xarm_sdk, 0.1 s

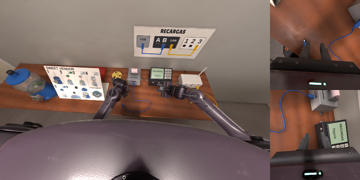R 482 -159 158, 56 40 -73, 81 -9 58, 34. L 420 115 104, 9 3 -100, 63 -77 4, 30. Base. Camera 119 3 768, 48 3 -88, 6 -100 0
right.set_servo_cartesian([482.3, -159.4, 157.9, 141.6, -21.7, 100.3])
right.set_gripper_position(261)
left.set_servo_cartesian([420.1, 115.2, 104.1, 177.8, -5.1, 39.5])
left.set_gripper_position(230)
base.move(0.0, 0.0, 0.0)

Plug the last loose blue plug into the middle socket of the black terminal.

right.set_servo_cartesian([482.6, -159.7, 157.7, 141.6, -21.7, 100.3])
left.set_servo_cartesian([390.9, 130.3, 79.1, 179.3, -1.5, 48.3])
base.move(0.1, 0.0, 0.0)
